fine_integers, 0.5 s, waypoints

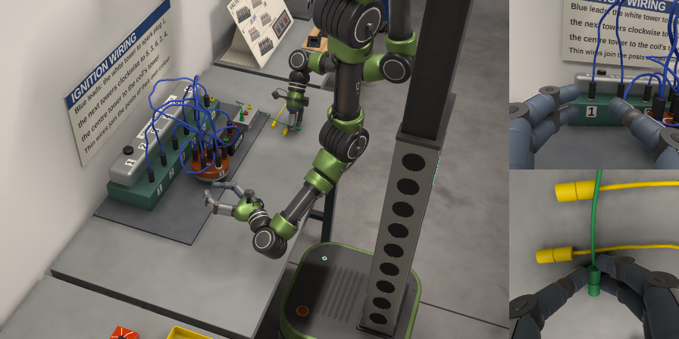R 326 -197 8, 1 -4 -100, 5 -100 4, 6, tips 0 -13 144, 12 10 146, -12 11 146. L 395 317 136, 98 -10 16, -10 -99 0, 28, tips 0 23 146, 12 -22 147, -12 -22 147. Base. Camera -206 1464 1420, 28 -68 -68, -93 -38 0
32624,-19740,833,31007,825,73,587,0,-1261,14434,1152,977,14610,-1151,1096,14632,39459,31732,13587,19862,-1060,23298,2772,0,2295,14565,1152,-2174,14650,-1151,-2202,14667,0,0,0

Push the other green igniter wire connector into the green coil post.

32848,-19803,2676,30976,808,54,0,0,-711,14289,1152,527,14460,-1151,470,14399,39476,31708,13585,19864,-1068,23301,2738,0,2287,14569,1152,-2114,14643,-1151,-2199,14665,-1,19,1
